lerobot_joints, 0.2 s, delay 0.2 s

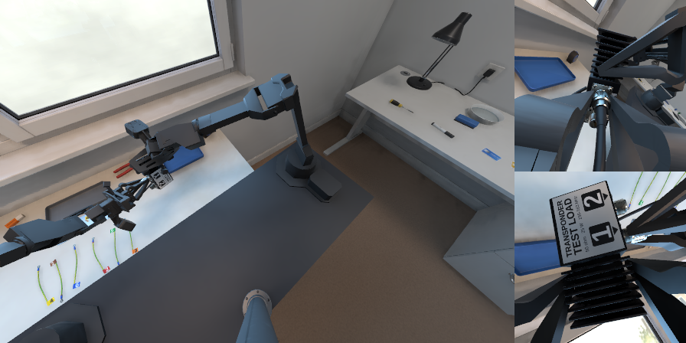R joints 65 21 83 -26 42 65, 354 25 247, 51 40 -76, -33 91 26, 60. L joints 47 7 133 141 39 48, 320 72 226, 31 -91 -27, -84 -39 38, 19. Camera -154 -44 752, 41 -34 -85, -64 -77 0
{"right_j1.pos": 65.3, "right_j2.pos": 21.3, "right_j3.pos": 83.2, "right_j4.pos": -26.4, "right_j5.pos": 41.5, "right_j6.pos": 65.2, "right_grip.pos": 90, "left_j1.pos": 47.0, "left_j2.pos": 7.0, "left_j3.pos": 132.8, "left_j4.pos": 141.1, "left_j5.pos": 39.4, "left_j6.pos": 47.9, "left_grip.pos": 29}

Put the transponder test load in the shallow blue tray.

{"right_j1.pos": 65.3, "right_j2.pos": 21.3, "right_j3.pos": 83.2, "right_j4.pos": -26.3, "right_j5.pos": 41.5, "right_j6.pos": 65.4, "right_grip.pos": 75, "left_j1.pos": 46.7, "left_j2.pos": 7.0, "left_j3.pos": 132.8, "left_j4.pos": 141.0, "left_j5.pos": 39.5, "left_j6.pos": 0.3, "left_grip.pos": 13}
